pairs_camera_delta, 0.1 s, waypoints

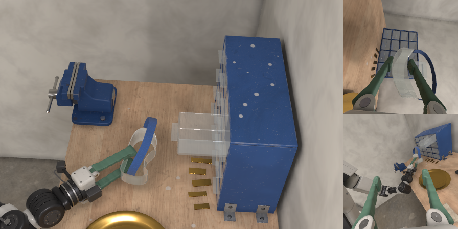R -326 267 906, 24 -58 78, 88 47 8, 124. L -111 116 1344, 79 -45 41, 6 -62 -79, 44. Camera 2100, 4 -67 -74

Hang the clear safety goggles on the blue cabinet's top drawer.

R: position x=+0 y=+0 z=+0 rotation rx=+0.0 ry=+0.0 rz=+0.0 | L: position x=+32 y=-13 z=-17 rotation rx=-2.7 ry=-0.6 rz=-13.2 grip=-9
